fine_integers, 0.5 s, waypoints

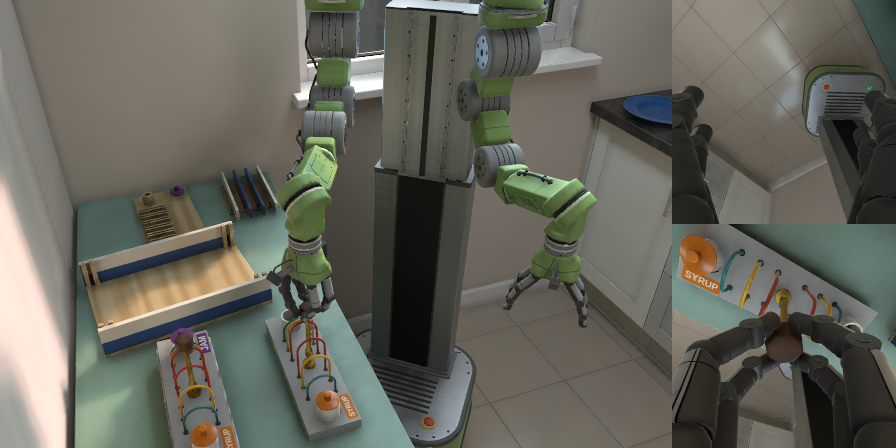R 600 -58 177, 0 -1 -100, -34 -94 1, 5, tips 19 -10 145, 18 11 146, -18 11 146, -18 -10 146. L 371 379 127, 0 0 -100, 0 -100 0, 126, tips 18 74 147, 18 -74 147, -18 -74 147, -18 74 147. Base. Camera 1428 335 974, -78 -31 -55, -36 93 -1
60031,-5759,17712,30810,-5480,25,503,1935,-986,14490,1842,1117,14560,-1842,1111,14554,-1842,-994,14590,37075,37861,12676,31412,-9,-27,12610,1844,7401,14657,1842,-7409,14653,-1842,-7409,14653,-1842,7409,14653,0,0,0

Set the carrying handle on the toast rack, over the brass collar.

60032,-6039,17492,30887,-5495,145,0,1881,-269,14154,1842,-219,13987,-1842,-252,13972,-1842,488,13891,37072,37847,12684,31420,-8,-10,12610,1843,7402,14656,1842,-7410,14652,-1842,-7410,14652,-1842,7410,14652,-15,-4,-2
